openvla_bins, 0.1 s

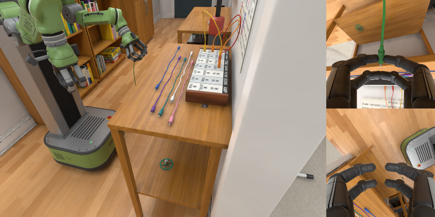R -299 -69 632, 4 79 62, -69 -42 59, 16, tips 19 -16 130, 18 16 131, -18 15 131, -18 -16 131. L -113 -268 1015, 55 82 18, 57 -53 63, 6, tips 18 11 131, 18 -11 130, -18 -5 130, -18 6 129. Base. Camera 1183, -4 -79 -61

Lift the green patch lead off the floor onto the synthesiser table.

128 128 128 128 128 128 33 128 128 128 128 128 128 128 128 128 128 128 128 129 119 113 127 129 123 0 128 128 128 128 128 128 128 128 128 128 128 128 128 128 128
